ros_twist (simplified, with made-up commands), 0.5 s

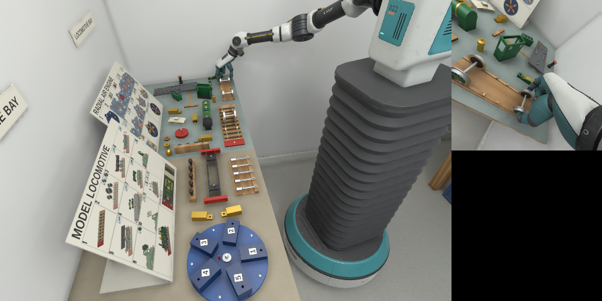R 404 -681 886, 0 0 -100, 98 -18 0, 31, tips 15 14 124, 15 77 125, 6 44 67, -10 40 59, -21 40 54. Base. Camera 734 599 1553, -17 -72 -67, -95 29 -8

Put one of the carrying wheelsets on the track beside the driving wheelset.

twist: {linear: {x: 0.002, y: 0.006, z: 0.071}, angular: {x: 0.00, y: 0.00, z: 0.00}}
gripper: {position: 0.017}
thumb: {thumb_x: 0.000, thumb_y: 0.000, thumb_z: 0.000}
index: {index_x: 0.000, index_y: 0.000, index_z: 0.000}
middle: {middle_x: 0.000, middle_y: 0.000, middle_z: -0.006}
ring: {ring_x: 0.000, ring_y: 0.002, ring_z: -0.003}
little: {little_x: -0.001, little_y: 0.002, little_z: -0.004}
cmd_vel: {linear: {x: 0.000, y: 0.000}, angular: {z: 0.000}}
